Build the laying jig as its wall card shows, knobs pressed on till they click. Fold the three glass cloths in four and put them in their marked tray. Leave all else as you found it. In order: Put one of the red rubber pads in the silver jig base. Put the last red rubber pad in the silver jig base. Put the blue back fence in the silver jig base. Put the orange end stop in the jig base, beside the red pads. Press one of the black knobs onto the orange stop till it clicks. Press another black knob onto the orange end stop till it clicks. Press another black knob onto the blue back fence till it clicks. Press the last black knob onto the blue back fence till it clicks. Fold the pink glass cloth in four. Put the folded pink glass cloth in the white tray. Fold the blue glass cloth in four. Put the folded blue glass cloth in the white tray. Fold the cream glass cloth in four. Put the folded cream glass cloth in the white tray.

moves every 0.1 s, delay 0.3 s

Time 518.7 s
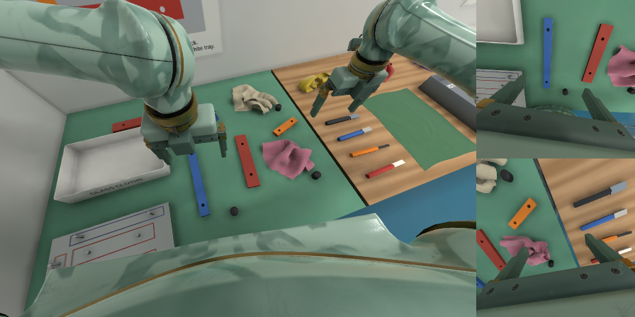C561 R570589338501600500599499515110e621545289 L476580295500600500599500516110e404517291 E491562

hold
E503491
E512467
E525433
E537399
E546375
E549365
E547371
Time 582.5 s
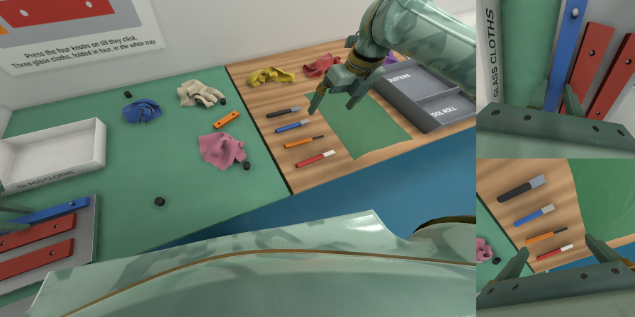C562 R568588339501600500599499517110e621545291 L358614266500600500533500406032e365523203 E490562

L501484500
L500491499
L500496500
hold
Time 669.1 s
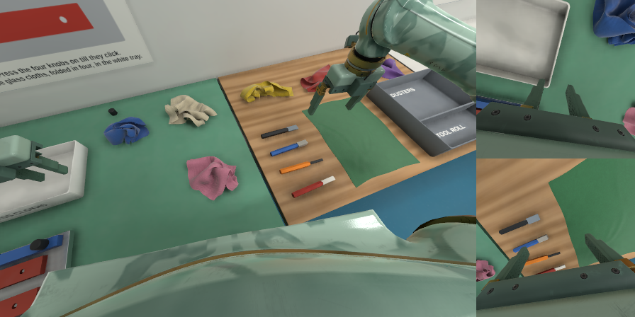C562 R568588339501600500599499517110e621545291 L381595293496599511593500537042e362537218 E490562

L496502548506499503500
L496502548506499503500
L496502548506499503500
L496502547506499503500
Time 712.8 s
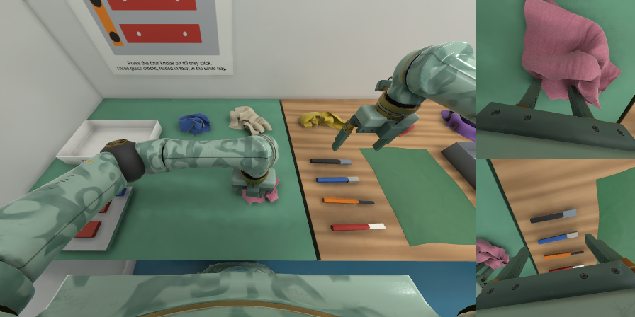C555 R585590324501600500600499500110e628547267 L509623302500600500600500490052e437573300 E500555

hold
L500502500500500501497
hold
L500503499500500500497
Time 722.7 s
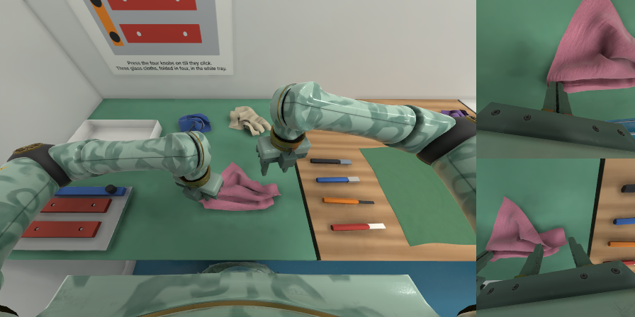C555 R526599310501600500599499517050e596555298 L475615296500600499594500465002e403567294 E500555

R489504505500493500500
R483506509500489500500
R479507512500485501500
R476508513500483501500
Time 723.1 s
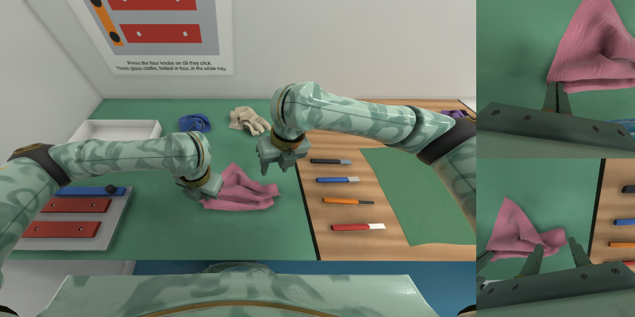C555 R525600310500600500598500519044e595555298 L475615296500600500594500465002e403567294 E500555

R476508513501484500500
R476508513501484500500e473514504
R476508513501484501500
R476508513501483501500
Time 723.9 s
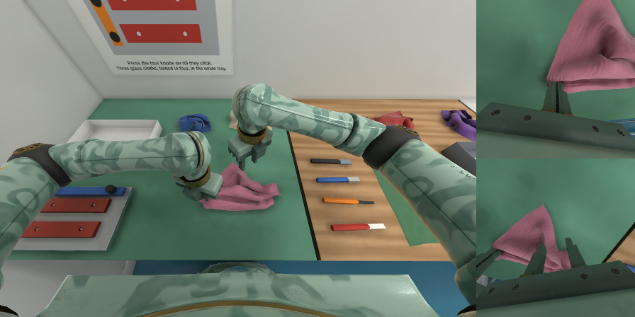C555 R507606321500600500581500559038e575564302 L475615296500600500594500465002e403567294 E500555

R483521505501490500500
R486521503501492500500
R491515502501494501500
R496508500
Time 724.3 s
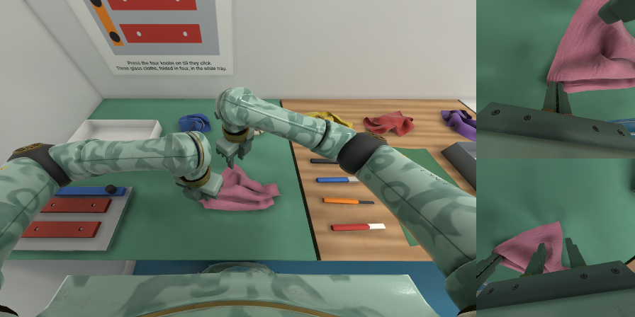C555 R497611326500600500566500575038e564570302 L475615296500600499594500465002e403567294 E500555

hold
hold
R500500500
hold
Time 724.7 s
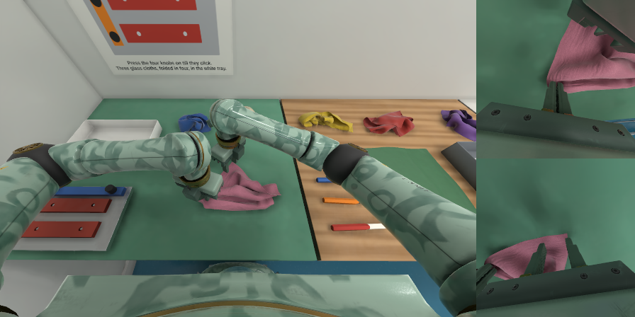C555 R493618326500600500559500581038e559575299 L475615296500600499594500465002e403567294 E500555

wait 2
R499501500
R499503500
R498506500
R498507501
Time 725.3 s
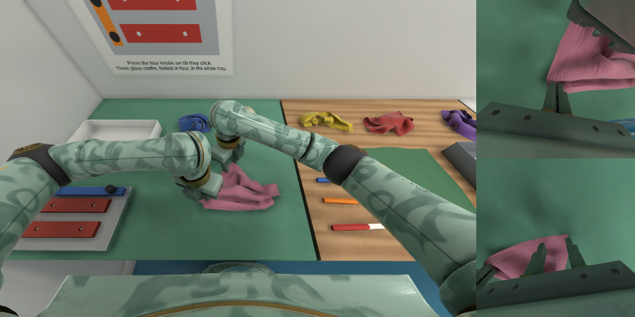C555 R493619326500600500559500581038e559575299 L475615296500600499594500465002e403567294 E500555

R498506501
R498504500
R499502500
hold
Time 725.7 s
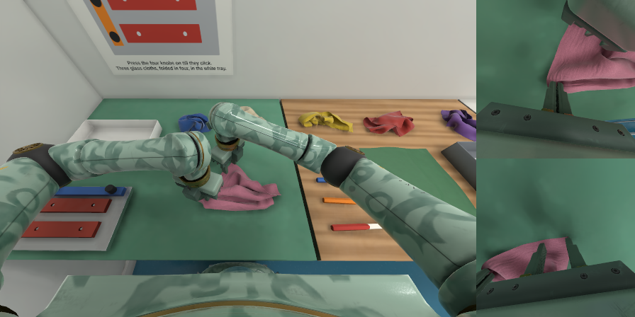C555 R492621327500600500559500581038e558576298 L475615296500600499594500465002e403567294 E500555

hold
R500500499
R500501499
R500502500
R500503500
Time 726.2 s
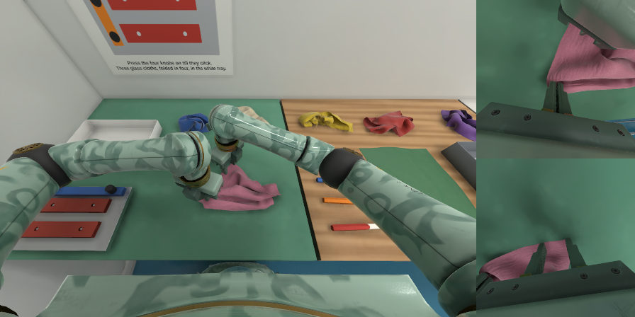C555 R492622327500600500559500581038e558577298 L475615296500600499594500465002e403567294 E500555

hold
hold
hold
hold
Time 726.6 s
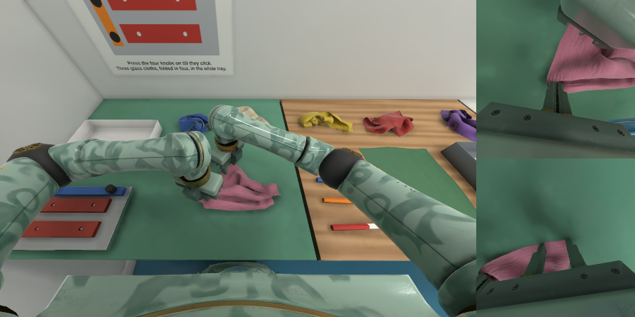C555 R492622327500600501559499581038e557577298 L475615296500600500594500465002e403567294 E500555

R500502500499500500497
hold
R500502499500500500497
hold
R499502498500500501497
R500502499499500501500
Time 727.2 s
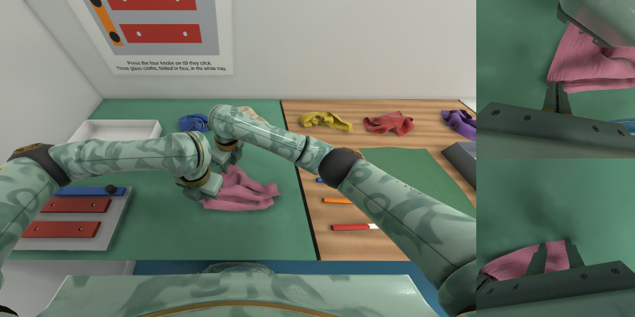C555 R492622327501600500559499581033e557576298 L475615296500600499594500465002e403567294 E500555

R500502499499500500497
hold
R499502498500500500497
hold
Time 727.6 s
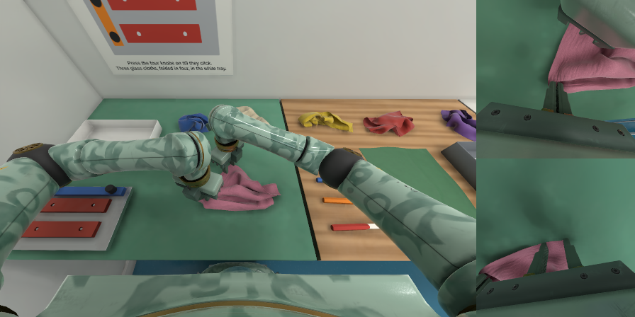C555 R492622328500600500559499581028e557577298 L475615296500600500594500465002e403567294 E500555

R500502499499500501497
hold
R500503499500500500497
R500503499500500500500
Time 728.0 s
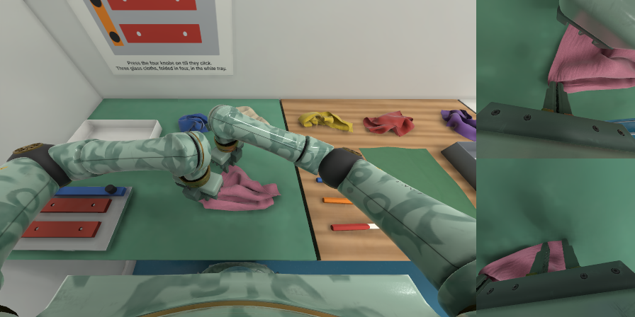C555 R492622327501600501559499581023e557577298 L475615296500600500594500465002e403567294 E500555

R499502498500500500497
hold
R500502498499500501497
hold
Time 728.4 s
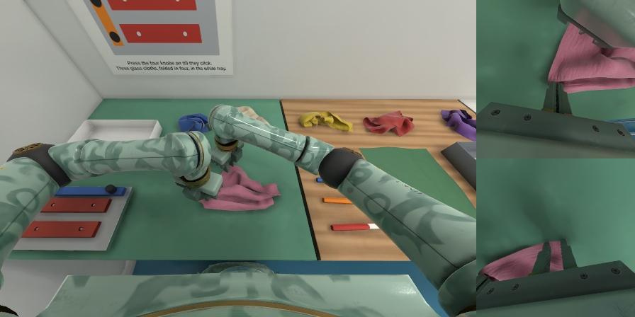C555 R492622328500600501559499581018e557577298 L475615296500600500594500465002e403567294 E500555

R500502499499500500497
hold
R499503498500500500497
hold
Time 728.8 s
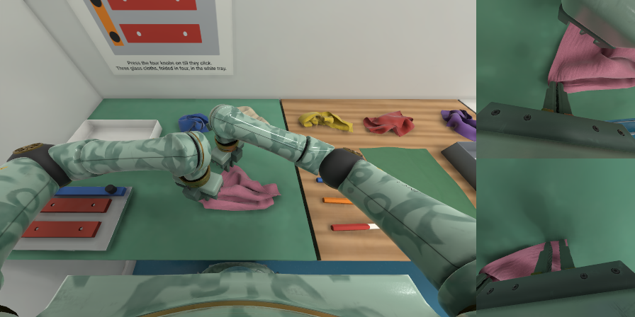C555 R492622327500600500559500581012e558577298 L475615296500600499594500465002e403567294 E500555

R499502498500500500497
hold
R500502499499500501497
hold
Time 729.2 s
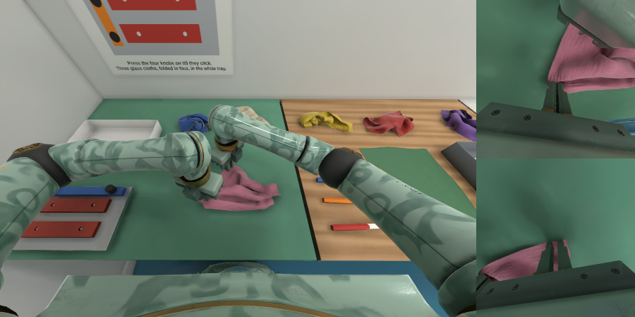C555 R492622327500600501559499581003e557577298 L475615296500600500594500465002e403567294 E500555

hold
hold
R500503499
hold
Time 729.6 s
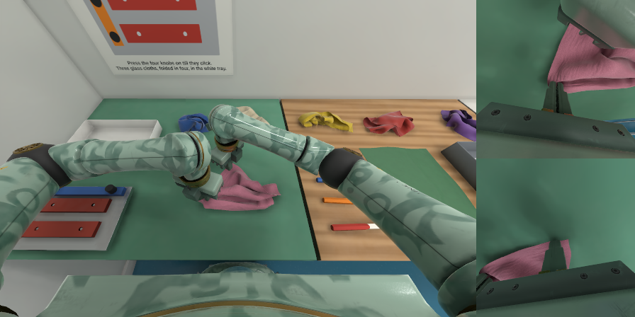C555 R492622327500600500559500581000e557577298 L475615296500600500594500465002e403567294 E500555

hold
hold
R500502500
hold
hold
hold
R500499500 L500500500
R500497499499500500500
R500495499498500501500
R500494499
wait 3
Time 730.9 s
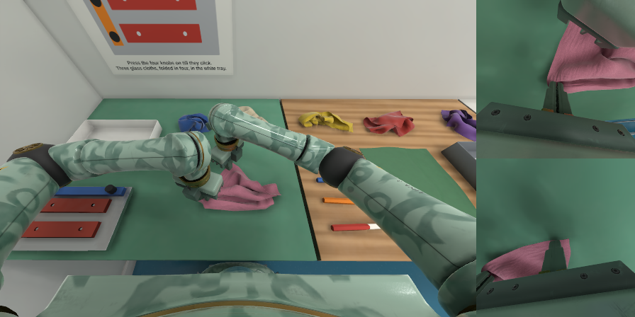C555 R492621327499600499559501581000e558576298 L475615296500600499594500465002e403567294 E500555

R500500499500500500540
R500500499500500500540
R500499500500500500540
R500499500500500500513
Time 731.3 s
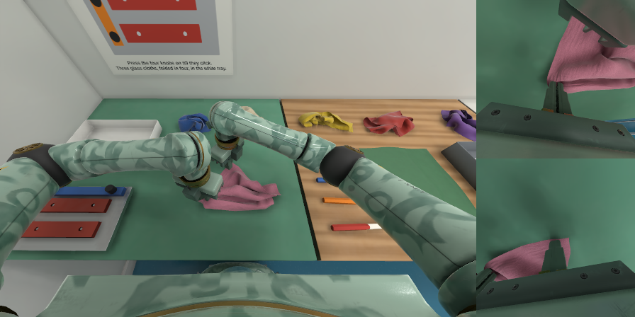C555 R492621327499600498559502581000e558575299 L475615296500600499594500465002e403567294 E500555

hold
hold
hold
hold
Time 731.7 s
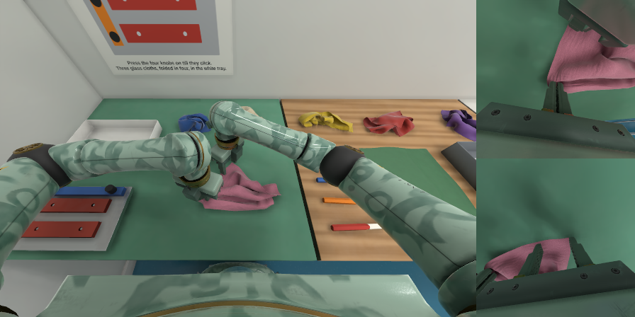C555 R492620327499600498559502581052e558575299 L475615296500600499594500465002e403567294 E500555

hold
hold
R500503499
R500506499
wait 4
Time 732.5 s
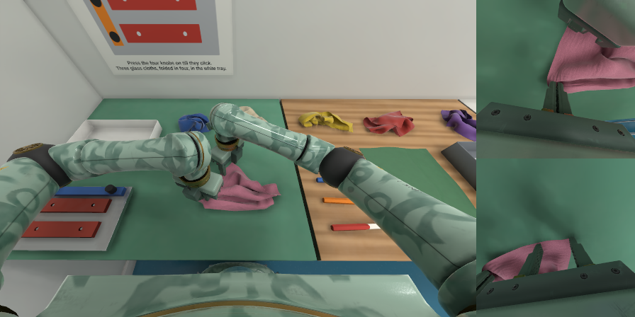C555 R492622327499600498559502581052e558576298 L475615296500600499594500465002e403567294 E500555

R500500500
R500501500
R500502499
R500503499
hold
hold
R500503500499500501500
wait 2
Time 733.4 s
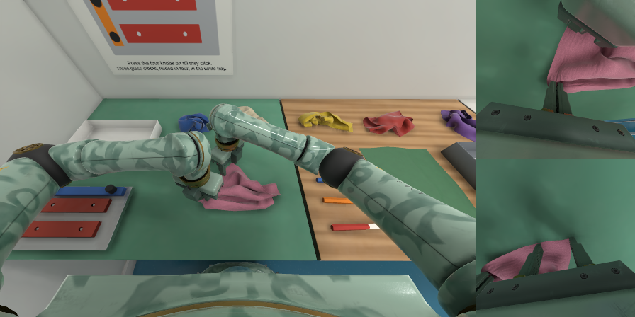C555 R492622327499600499559502581052e557576298 L475615296500600500594500465002e403567294 E500555

R500503499500500500497
hold
R499503499499500501497
hold
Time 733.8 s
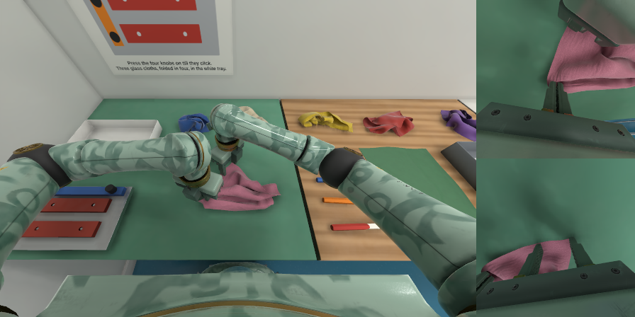C555 R492622327499600498559502581052e558577298 L475615296500600500594500465002e403568294 E500555

R499503498499500501497
hold
R499502498499500500497
hold
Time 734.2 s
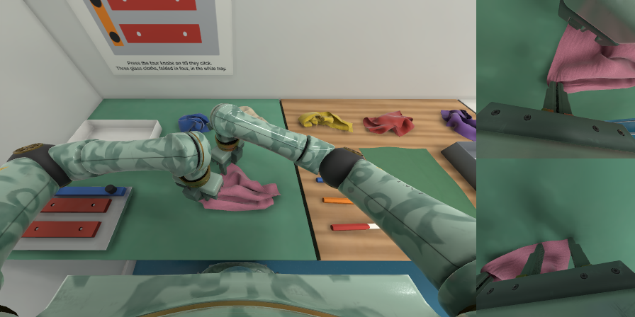C555 R492622327499600499559502580044e558576298 L475615296500600500594500465002e403567294 E500555

R499502498499500501497
hold
R499503498499500501497
hold
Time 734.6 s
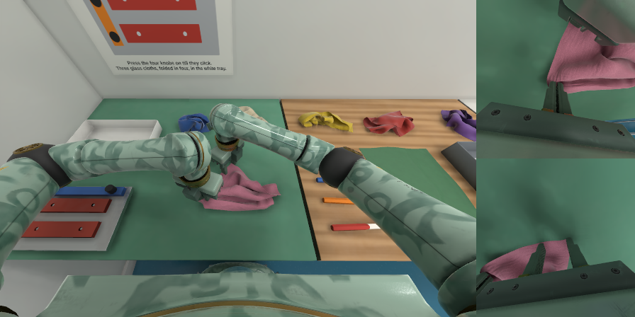C555 R492622327499600498559502580039e557576298 L475615296500600499594500465002e403567294 E500555

R499503498499500500497
hold
R499502497499499501497
hold
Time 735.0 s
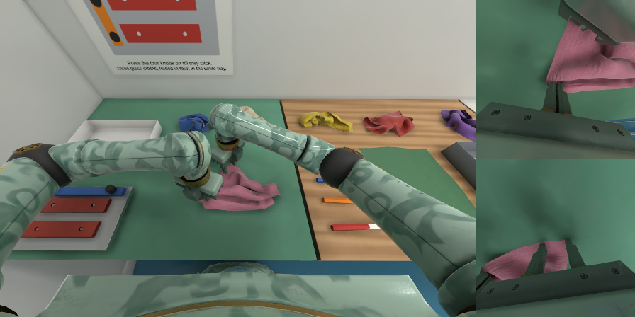C555 R492622327499600498559502580034e558576298 L475615296500600500594500465002e403567294 E500555

R499503498499500501497
hold
R499503498499500500497
hold
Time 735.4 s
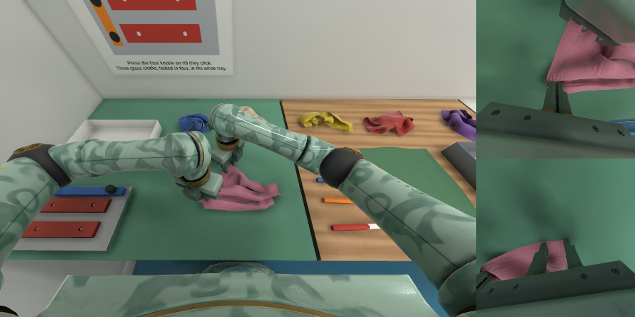C555 R492622327499600498559502581029e558576298 L475615296500600499594500465002e403567294 E500555

R499503498499500500497
hold
R498503497500500501497
hold
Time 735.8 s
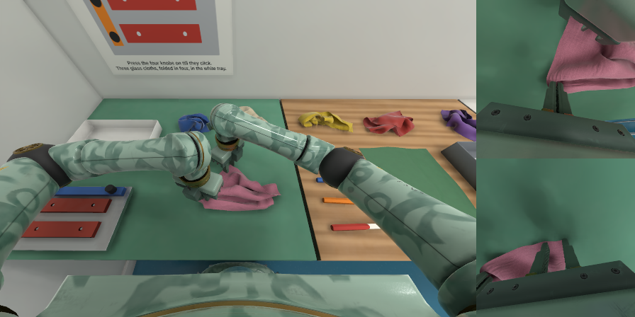C555 R492622327499600498559502581023e558576298 L475615296500600499594500465002e403567294 E500555

R499502497499500501497
R499503498
R499503498499500500497
hold
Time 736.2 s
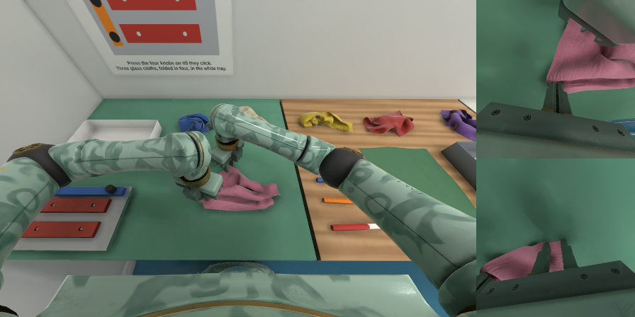C555 R492622327499600499559501581021e558576298 L475615296500600499594500465002e403567294 E500555

R499503498499500501497
hold
R499502498499500501497
hold
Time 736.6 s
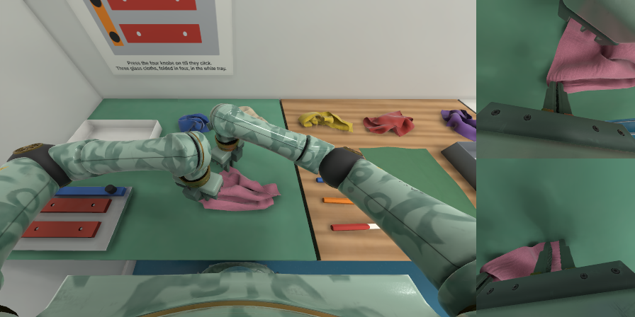C555 R492622327499600498559502581013e557576298 L475615296500600499594500465002e403567294 E500555

R499503498500500500497
hold
R499503498499500500497
hold
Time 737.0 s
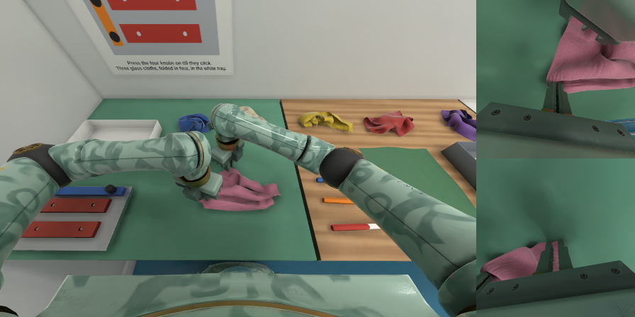C555 R492622327498600498559503580006e558576298 L475615296500600499594500465002e403567294 E500555

hold
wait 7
R499497499
R499494498
R499492498
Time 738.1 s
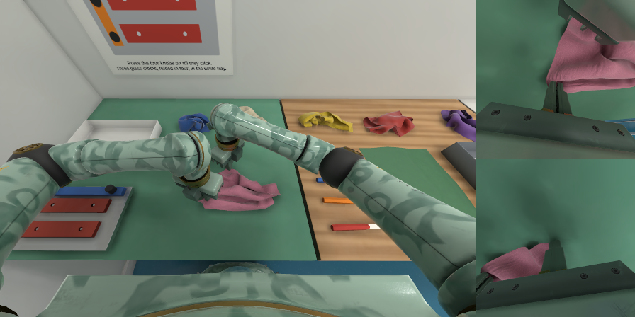C555 R492622327499600498560502580000e557576298 L475615296500600499594500465002e403567294 E500555

R500492499
R501494500
hold
hold
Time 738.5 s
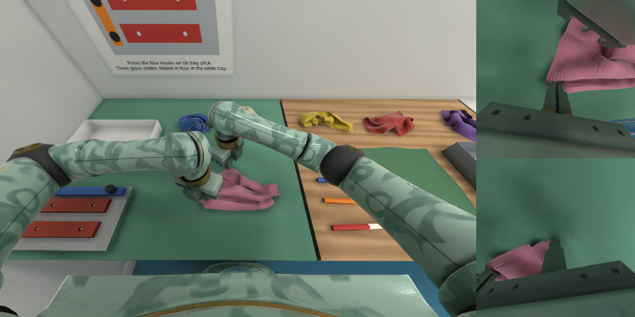C555 R492620327499600497559503580000e558575299 L475615296500600499594500465002e403567294 E500555

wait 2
R499499498500500500540 L498500498
R498498496501502500540 L496500496
R497497494501503500540 L493500493
R497496493500504500525 L491499492
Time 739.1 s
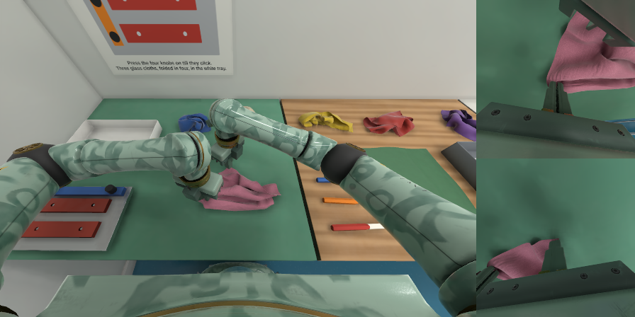C555 R492619327499600497559503580000e558574299 L475615296500600499594500465002e403567294 E500555

R496496492500504500500 L489499491
R496496491500505500500 L489500491
R496496491500505500500 L490500491501500501500
R497495492500504500500 L491500492
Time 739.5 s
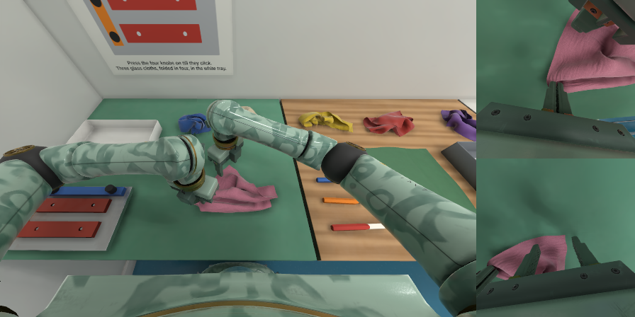C555 R491618325498600498563502577062e558574300 L472615294500600500594499465002e401567292 E500555

R497496494500503500500 L492500493
R497497496500503500500 L494500494
R498499497 L497500497
hold
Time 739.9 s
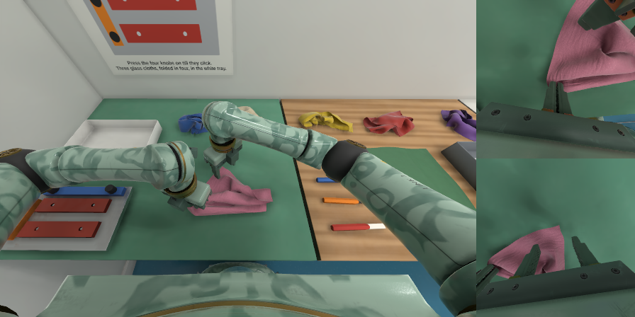C555 R489616321498600499568502573062e558573300 L468615290500600501594500465002e397567290 E500555

hold
hold
hold
R501500500500496500497
R501500500500491500496
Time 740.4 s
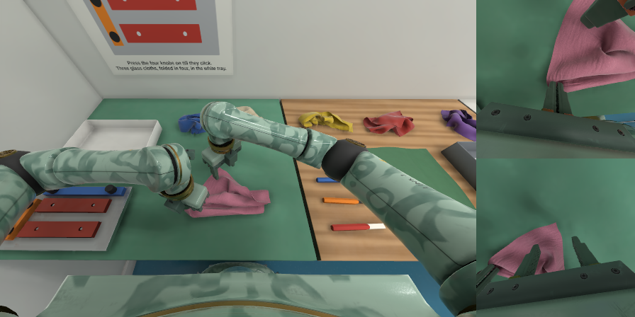C555 R488616320498600499569502572062e558572300 L467615289500600500594501465002e395566289 E500555

R500500499500486500500
R499500499500483500500
R499501499501481500500e497507496
R500501499501481500500
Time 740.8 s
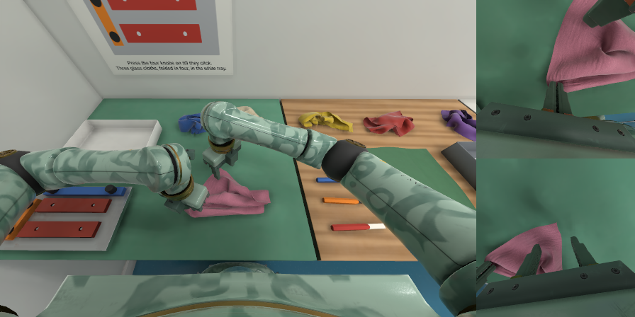C555 R489616320498600498563502578058e558572300 L467615289500600500594501465002e395566289 E500555

R500501498501481500500
R500501499501481500500
R500501499501481500500
R501501499500481500500
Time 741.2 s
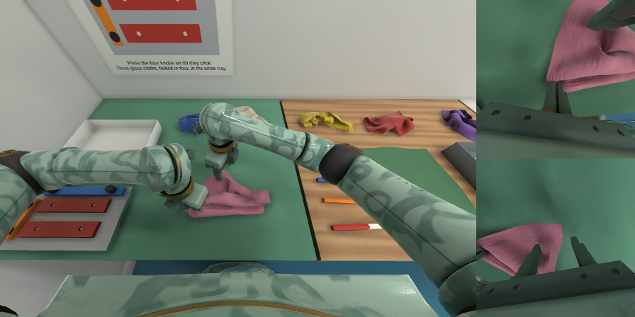C555 R488617320499600498540502592058e557574299 L467615289500600500594501465002e395566289 E500555

R500501499500481500500
R500501499501481500500e497506496
R500501499501481500500
R500500499500481500500
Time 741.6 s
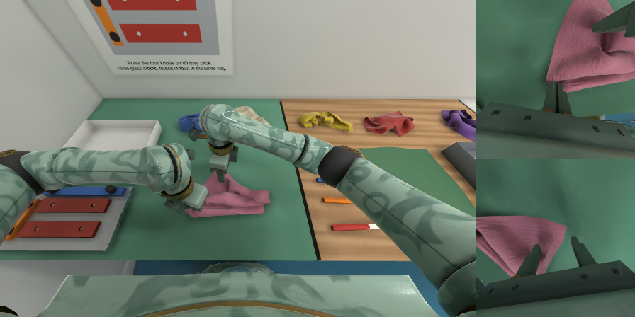C555 R488617320500600499513502599058e556576299 L467615289500600500594501465002e395566289 E500555

R500501499500481500500
R500501499501481500500
R500501499501481500500
R499500499501481500500
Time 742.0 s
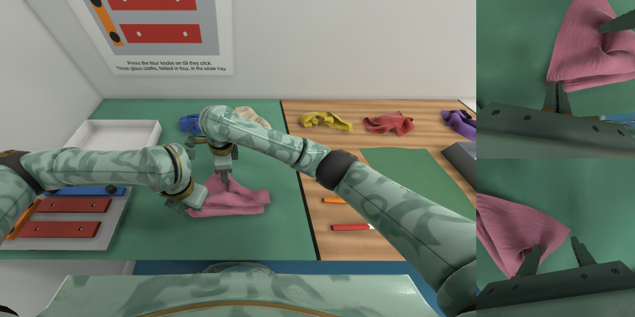C555 R488618320500600499484501599058e555577297 L467615289500600500594501465002e395566289 E500555

R499501499501481500500e497507496
R500501499500481501500
R501501499500481500500
R501500500501482500500
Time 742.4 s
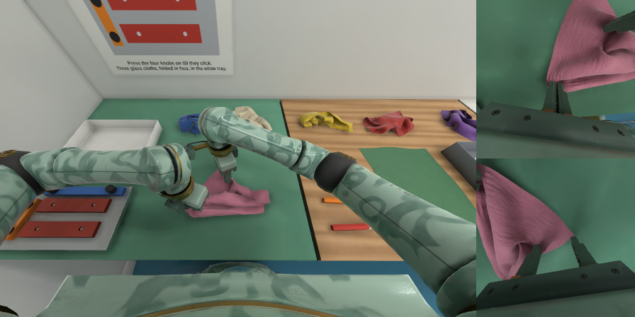C555 R488618319500600500457500590058e555579297 L467615289500600500594501465002e395566289 E500555

R500501499501485500500
R500501499500489500500
R500500499500494500500
hold
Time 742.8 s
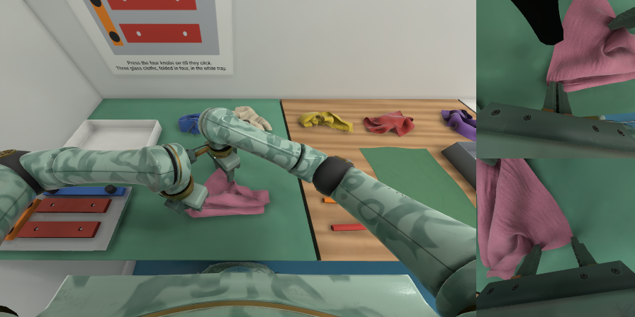C555 R488619319500600500435500576058e554581295 L467615289500600500594501465002e395566289 E500555

hold
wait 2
R500503499
R501506498
R501507497
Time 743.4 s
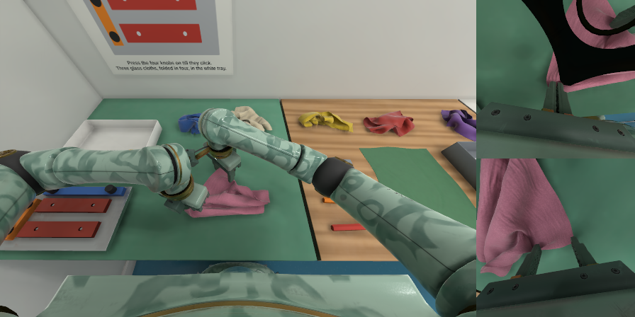C555 R488619319500600500429500571058e554581295 L467615289500600500594501465002e395566289 E500555

R501508497
R500507496
hold
R500499499500500500497
